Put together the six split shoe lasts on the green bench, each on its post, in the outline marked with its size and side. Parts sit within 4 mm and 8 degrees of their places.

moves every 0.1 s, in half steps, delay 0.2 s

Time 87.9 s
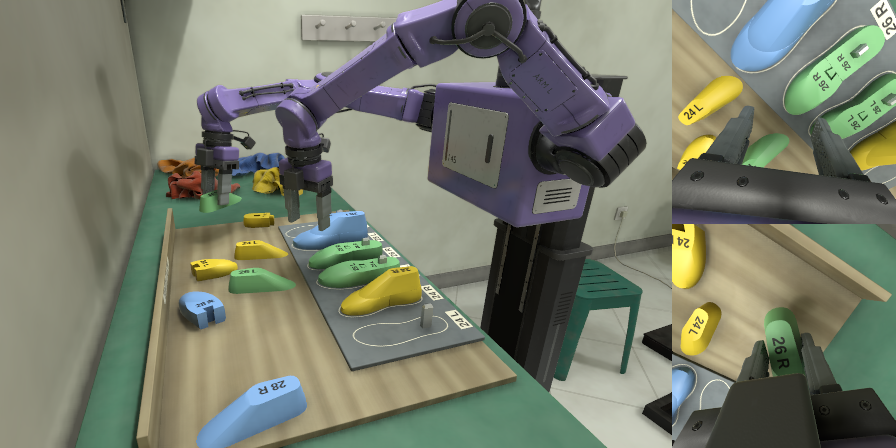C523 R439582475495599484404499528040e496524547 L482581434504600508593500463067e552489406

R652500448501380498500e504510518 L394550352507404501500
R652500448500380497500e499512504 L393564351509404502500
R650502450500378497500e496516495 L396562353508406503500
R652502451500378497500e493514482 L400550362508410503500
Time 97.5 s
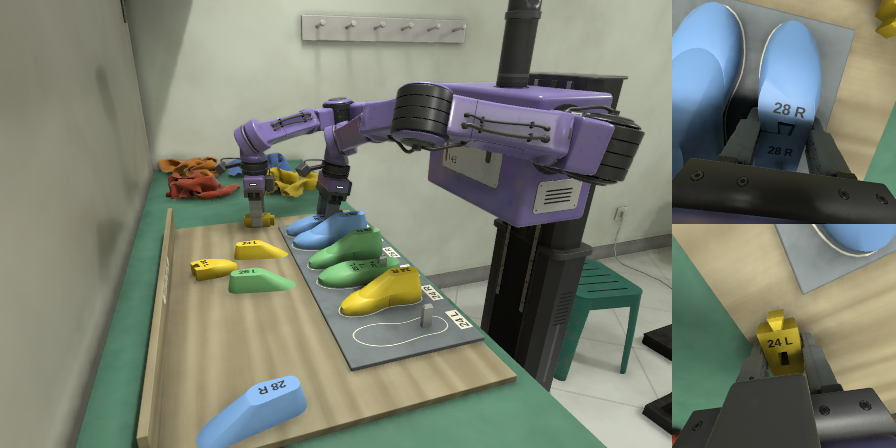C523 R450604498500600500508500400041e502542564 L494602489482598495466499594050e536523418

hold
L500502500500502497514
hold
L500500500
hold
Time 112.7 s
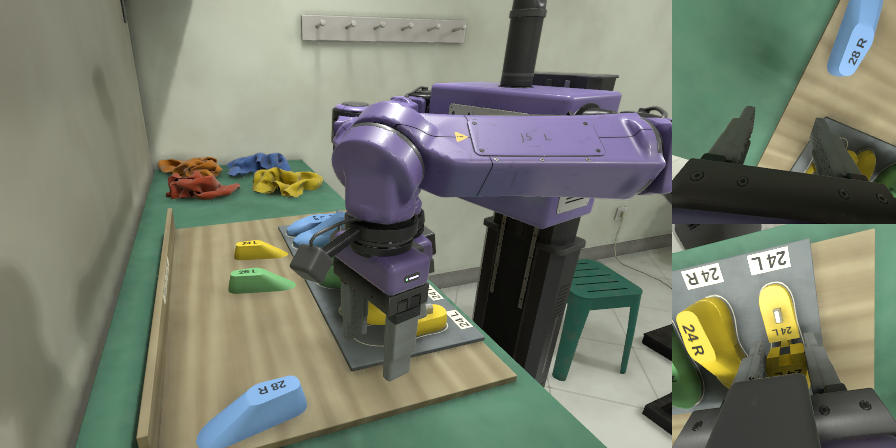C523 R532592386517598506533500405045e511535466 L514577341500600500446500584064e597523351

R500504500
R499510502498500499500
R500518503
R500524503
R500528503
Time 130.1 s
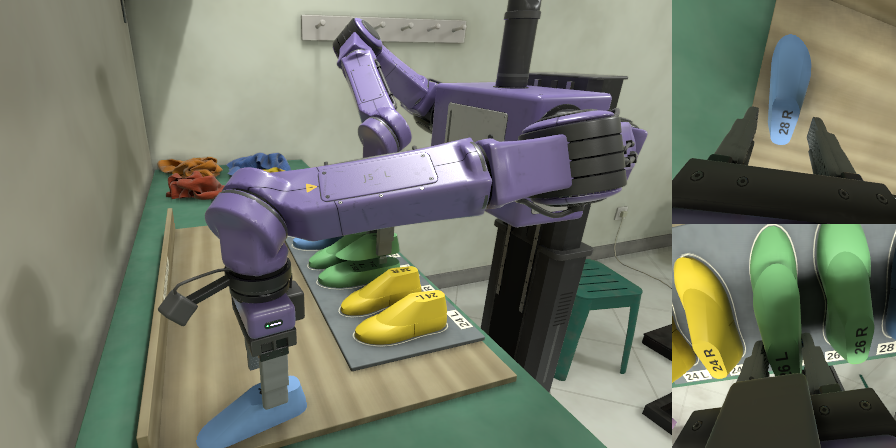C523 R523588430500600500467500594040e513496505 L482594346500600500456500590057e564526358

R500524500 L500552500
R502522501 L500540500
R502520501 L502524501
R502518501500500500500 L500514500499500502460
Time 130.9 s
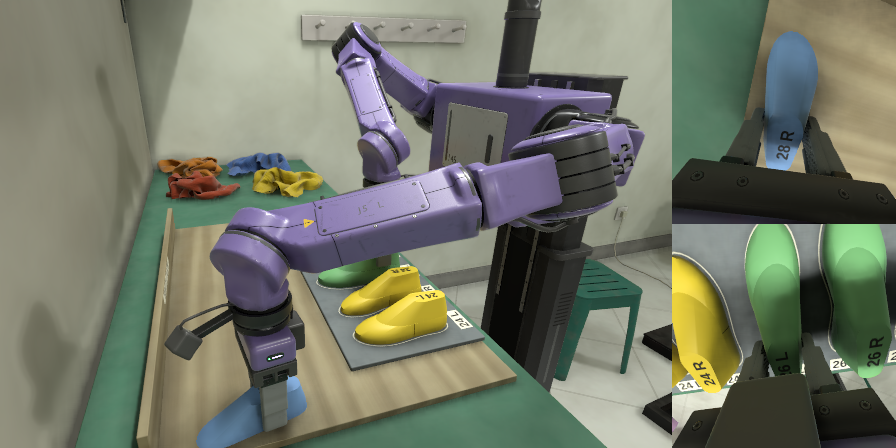C523 R523594430501600500467500594040e512498503 L482604346500600500456500590044e563530358

L500500500500500500490
hold
hold
hold
hold
R500502500500500500512
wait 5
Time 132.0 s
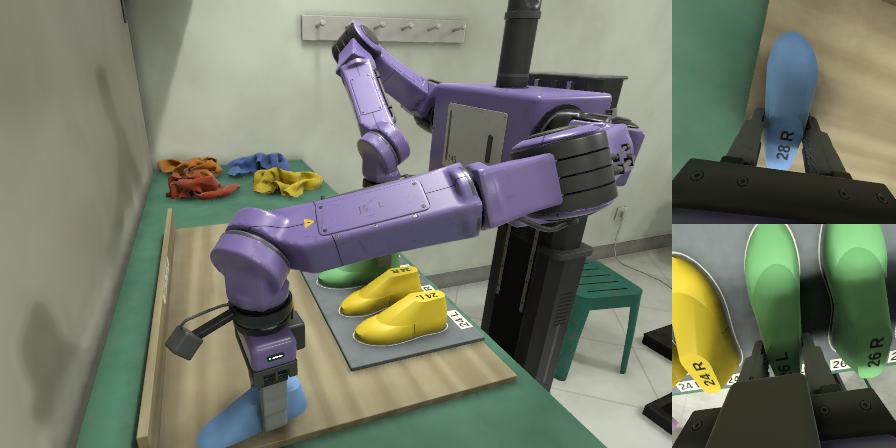C523 R523595430501600500467500594052e512498503 L482604346500600500456500590044e563530358

R500488500
R500470500
R496444502e501480521 L500490503
R487418507500496500500e501472534 L499472507
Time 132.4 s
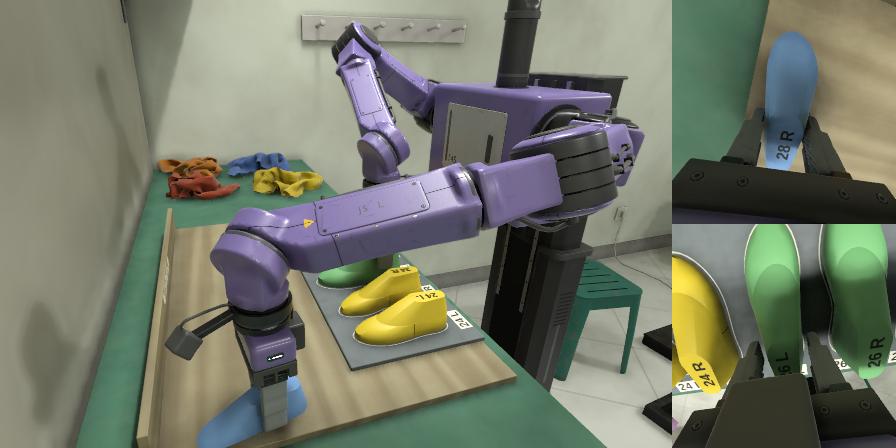C523 R523593430501600500467500594052e512498503 L482604346500600500456500590044e563530358

R464410523500490500500e494474554 L504442528
R431418543500482500500e481484574 L508410562500502500500
R397444567500472500500e467504591 L514390602
R368468585500466500500e457524601 L518386640500504500500
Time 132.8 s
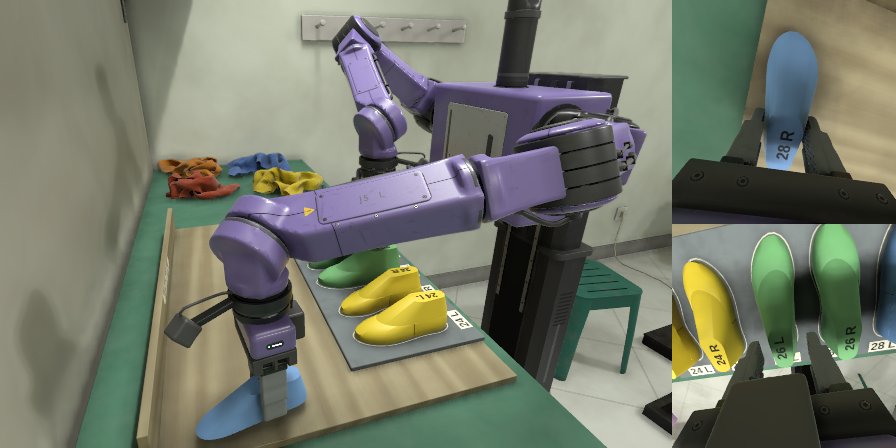C523 R519581432501600500463500593052e512494511 L482597349500600500456500590044e565526358

R351488597500460500500e455538604 L521404668500504500500
R342498603502458501500e460546601 L525436684500506500500e501450516
R339500603502458501500e466550593 L528464689e486460525
R338502605502458501500e473552583 L528486689501504498500e473468532
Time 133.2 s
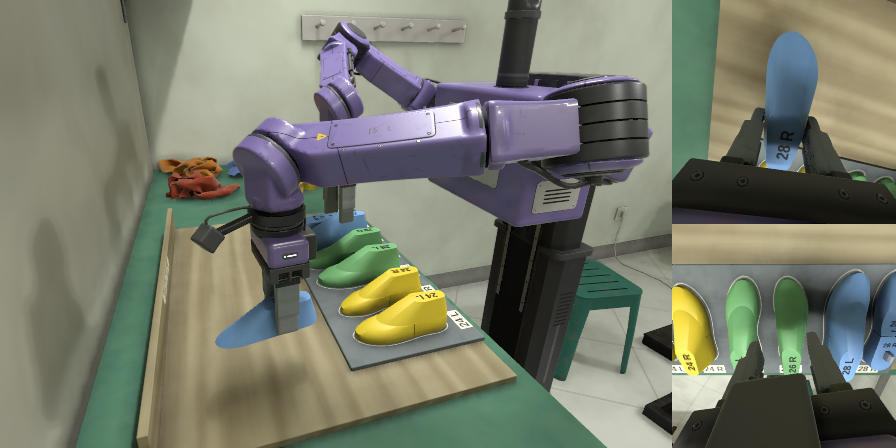C523 R497576446501600499445501584052e505498527 L485581373499600500458500591044e568516358

R336502603502458501500e478552571 L527494690501504498500e461468543
R336502603502458501500e482552559 L527498690501504498500e451468553
R340502601502458501500e483550545 L526500692501506498500e445470564
R348502597502460501500e485548532 L527500690e442472574
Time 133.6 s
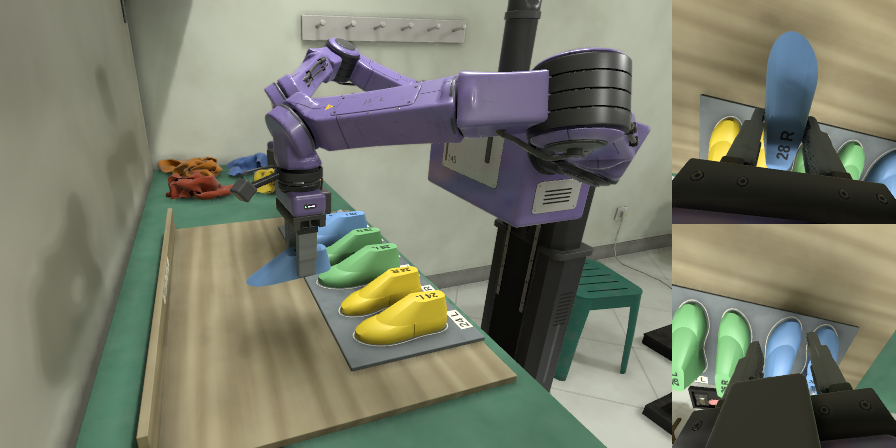C523 R471576462501600500428501569052e501507539 L489579402499600500460500592044e563511364

R369502583502466501500 L527500690500506500500e439474585
R401502562500474503500 L528500689e438476596
R437500539500482503500 L528500689500504500500e441480606
R467500520 L528500689502504501500e443484615
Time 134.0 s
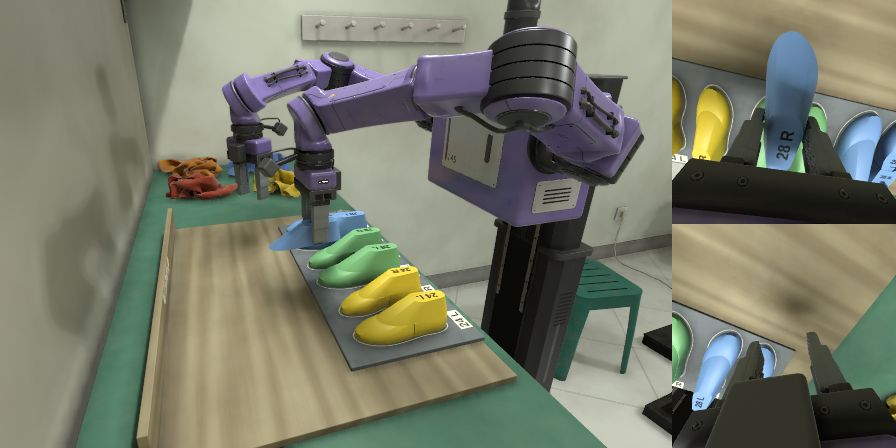C523 R449577477501600500415501552052e499513543 L494579436500600499463501593044e553506377

L528504689503504500500e446492625
L525510689502506501500e451500634
L526524685e456512638
L524538678502504501500e463526639
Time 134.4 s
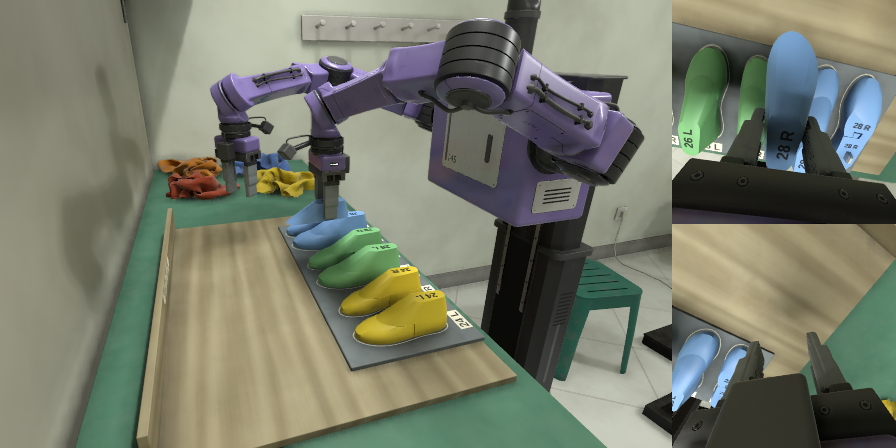C523 R446577479501600500413500550052e499515544 L498580465500600499465501594044e545504396

L520544650502504501500
L516536613
L510524571
R501498498 L505512536
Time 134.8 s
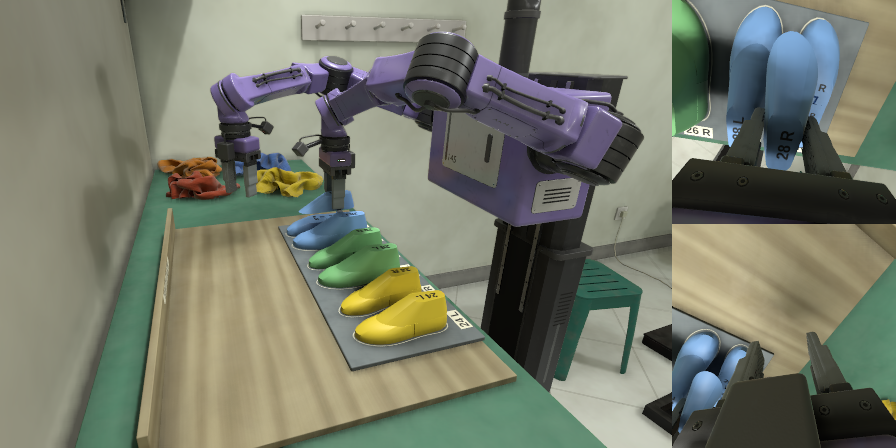C523 R446577479500600500413500550052e499515543 L501586488500600499467501594044e540508416

hold
hold
hold
L498504499501500498500
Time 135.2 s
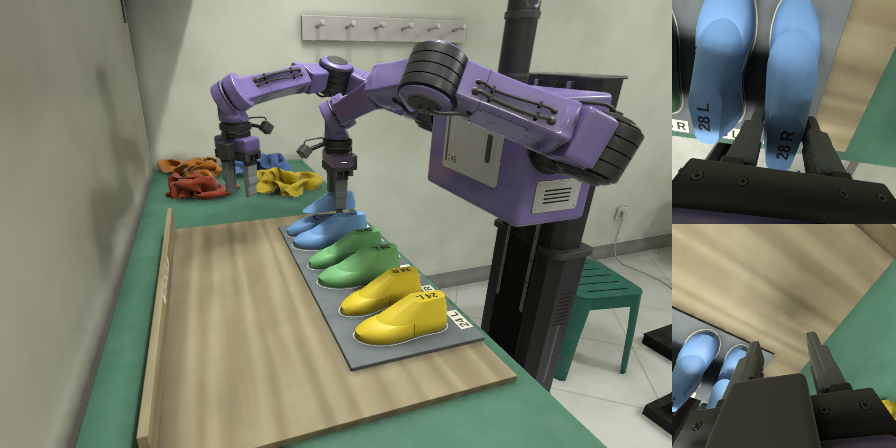C523 R446577479500600500413500550052e499515544 L501588491499600500467500595044e539509420

L497510500
L496518499
L497522500
L498524499
L500522500
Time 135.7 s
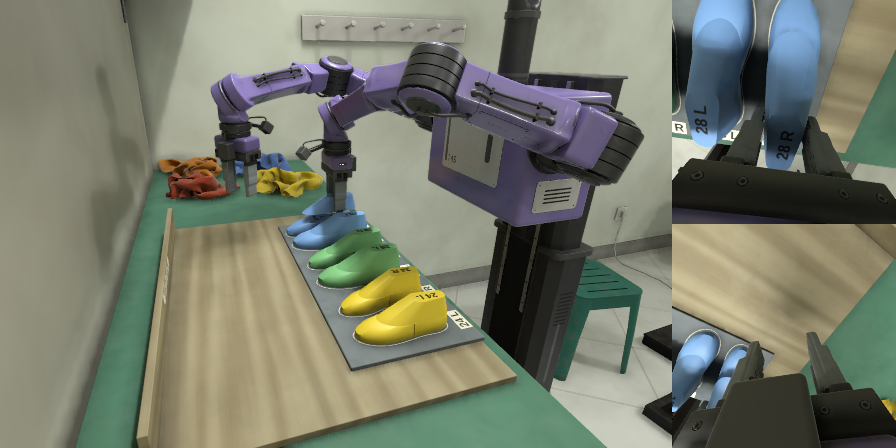C523 R446577479500600500413500550052e499515544 L501590491500600500467500595044e539511420

L501520498
L500516500
L500510500
hold
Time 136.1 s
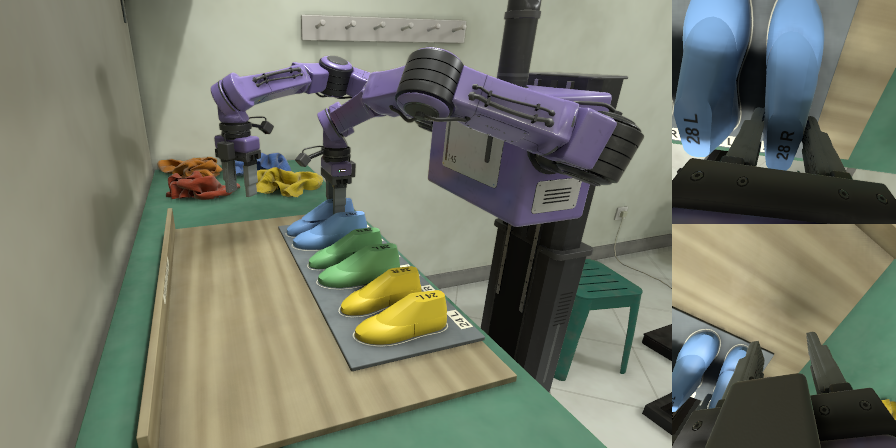C523 R446577479500600500413500550052e499515544 L501593491500600500467500594044e538512420

hold
hold
L500504500500500500511
hold
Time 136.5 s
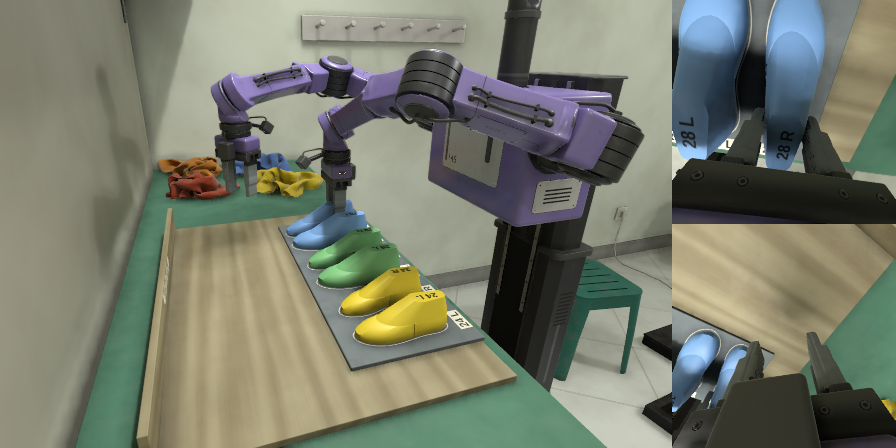C523 R446577479500600500413500550052e499515544 L501594491500600500467500594044e538512421

hold
hold
L503496500
L500484500
L500468500500500500535
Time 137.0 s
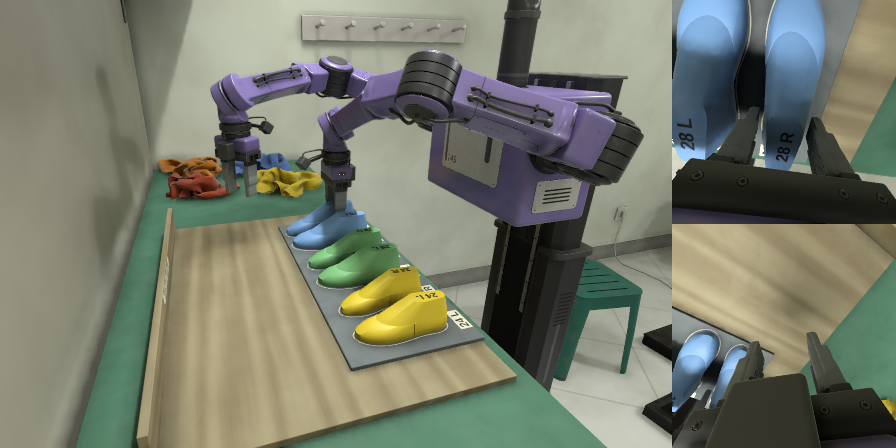C523 R446577479500600500413500550052e499515544 L501594491500600500467500595055e538513421

L498444499
L500422500e512468491
L500404500e515462491
L500396500e518460493
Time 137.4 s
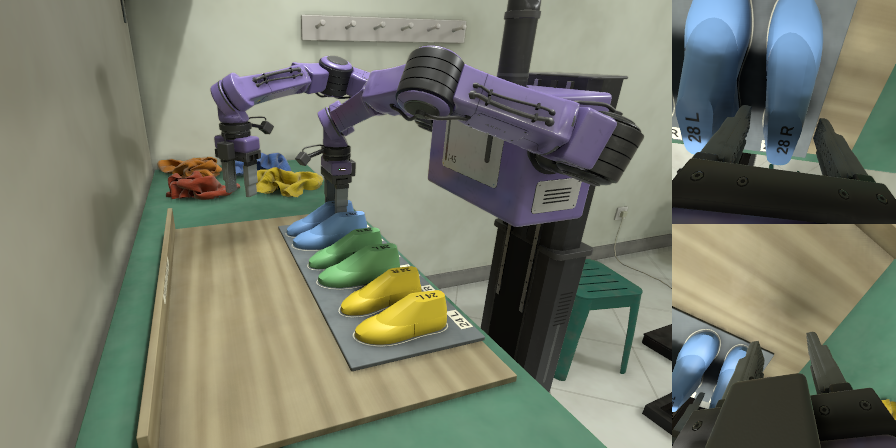C523 R446577479500600500413500550052e499515544 L501589491500600500467500595090e540509420

L500402500e518462496
L500416500
L502444501
L501470498
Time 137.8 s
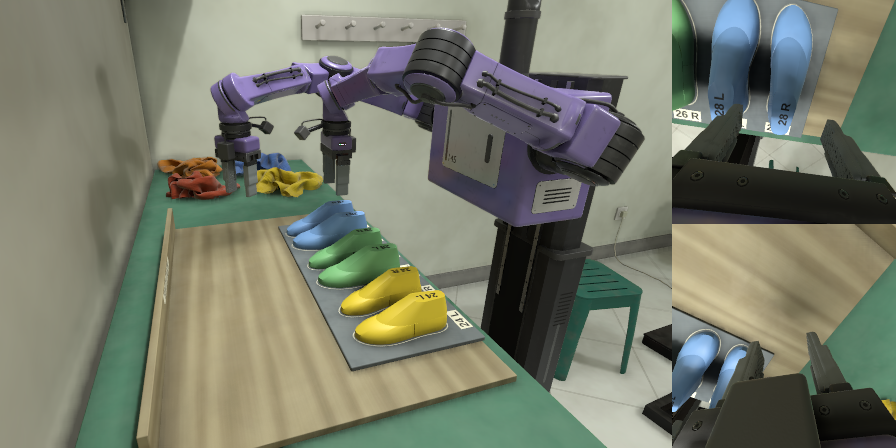C523 R446577479500600500413500550052e499515544 L501573491500600500467499595090e542503419

hold
hold
hold
L500500500
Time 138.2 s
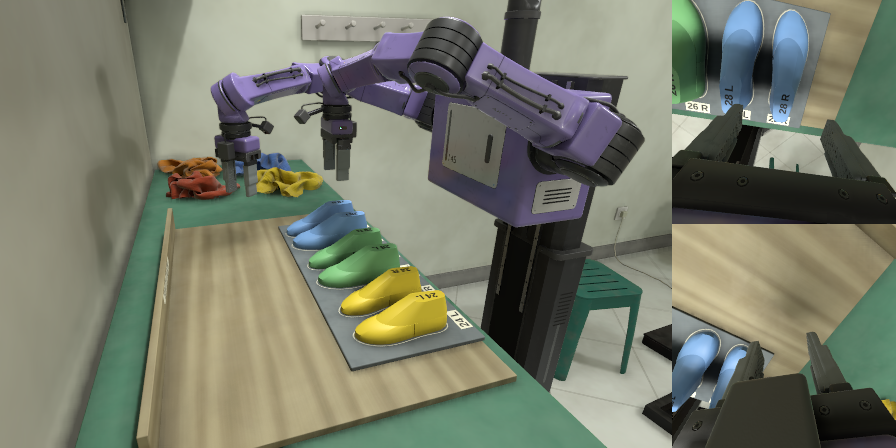C523 R446577479500600500413500550052e499515544 L501568491500600500467500595090e543502419

hold
hold
hold
hold
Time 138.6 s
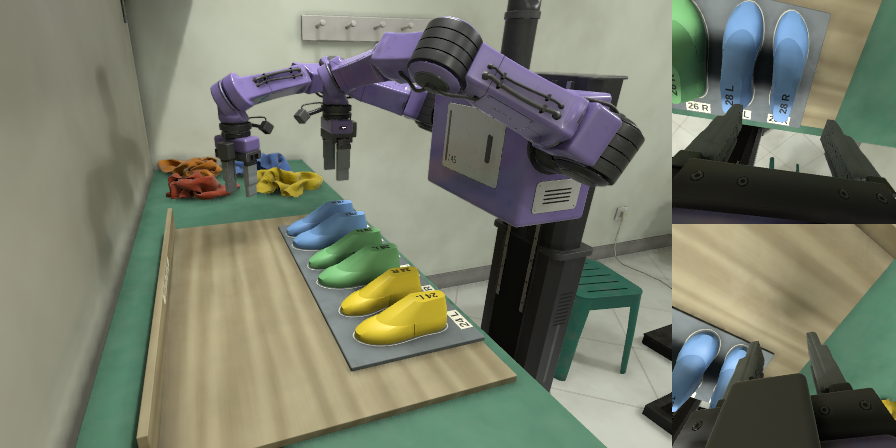C523 R446577479500600500413500550052e499515544 L501568491500600500467500595090e543502419

hold
hold
hold
hold
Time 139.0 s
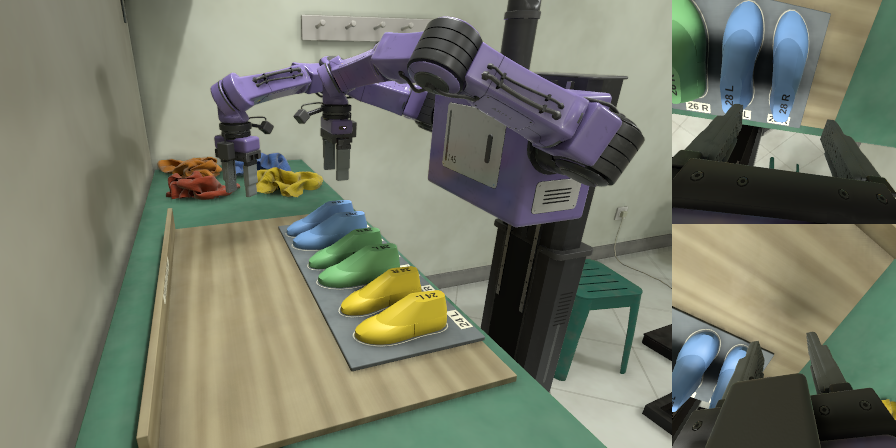C523 R446577479500600500413500550052e499515544 L501568491500600500467500595090e543502419

done
